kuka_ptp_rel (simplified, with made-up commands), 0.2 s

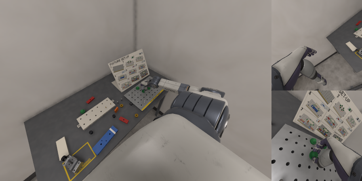R joints -20 58 1 99 36 -41 33, 447 -504 62, 3 -1 -100, 97 -24 3, 17, tips 15 29 124, 24 61 125, 6 61 124, -10 43 56, -22 42 51. L joints -33 71 82 117 89 -103 9, 332 511 484, 0 0 -100, -100 0 0, 96, tips 15 12 123, 21 -106 124, 4 -106 125, -13 -107 122, -28 -104 102. Torso joints 874. Base. Head -45 50. Camera 105 -54 721, 45 -45 -77, -71 -71 0

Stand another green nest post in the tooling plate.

R: PTP_REL {A1 0.15, A2 -0.06, A3 -0.12, A4 -0.12, A5 0.00, A6 0.01, A7 -0.07}
R: GRIP(2.3)
